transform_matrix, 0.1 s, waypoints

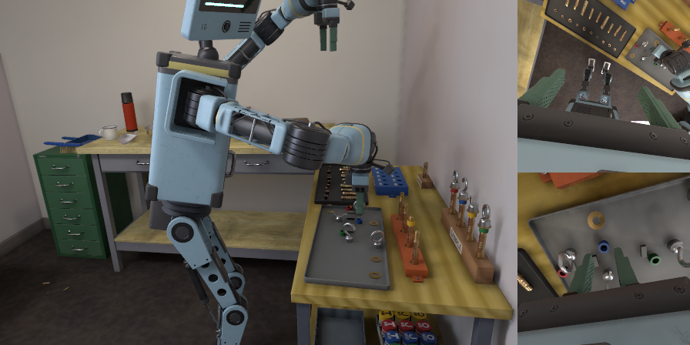R 473 -263 59, 0 0 -100, -35 -94 0, 31. L 453 26 536, 1 0 -100, 0 -100 0, 110. Base. Camera 71 -1334 558, 8 95 -31, 99 -10 -6
right matrix: 0.937 -0.350 0.005 0.473 -0.350 -0.937 -0.001 -0.263 0.005 -0.001 -1.000 0.059; gripper: 0.031
left matrix: 1.000 0.000 0.009 0.453 0.000 -1.000 0.002 0.026 0.009 -0.002 -1.000 0.536; gripper: 0.110
base: 0.000 0.000 0.000

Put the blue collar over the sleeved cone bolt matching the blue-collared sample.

right matrix: 0.934 -0.357 0.000 0.474 -0.357 -0.934 0.003 -0.263 -0.001 -0.003 -1.000 0.027
left matrix: 1.000 0.001 0.000 0.453 0.001 -1.000 0.000 0.026 0.000 0.000 -1.000 0.537
